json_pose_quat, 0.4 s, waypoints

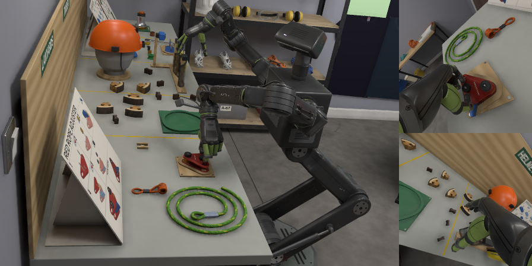R 396 -305 1080, 0 1 -100, 100 -9 0, 96, tips 15 -12 123, 21 106 124, 4 106 125, -13 107 122, -28 104 102. L 430 278 884, -1 0 -100, 3 -100 0, 18, tips 17 -24 107, 17 -70 108, 6 -44 74, -10 -40 66, -22 -40 59. Base. Camera 782 1623 1659, -21 -87 -44, -98 18 12
{"right": {"position": [0.396, -0.305, 1.080], "rotation": [0.002, -0.739, -0.674, -0.004], "gripper": 0.096, "thumb": [0.015, -0.012, 0.123], "index": [0.021, 0.106, 0.124], "middle": [0.004, 0.106, 0.125], "ring": [-0.013, 0.107, 0.122], "little": [-0.028, 0.104, 0.102]}, "left": {"position": [0.430, 0.278, 0.884], "rotation": [0.000, -1.000, -0.014, 0.003], "gripper": 0.018, "thumb": [0.017, -0.024, 0.107], "index": [0.017, -0.070, 0.108], "middle": [0.006, -0.044, 0.074], "ring": [-0.010, -0.040, 0.066], "little": [-0.022, -0.040, 0.059]}, "base": [0.000, 0.000, 0.000]}

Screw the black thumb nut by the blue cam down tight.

{"left": {"position": [0.433, 0.276, 0.883], "rotation": [0.000, -0.976, -0.220, 0.004], "thumb": [0.016, -0.024, 0.107], "index": [0.019, -0.072, 0.108], "middle": [0.006, -0.043, 0.074], "ring": [-0.010, -0.041, 0.066], "little": [-0.021, -0.039, 0.060]}}
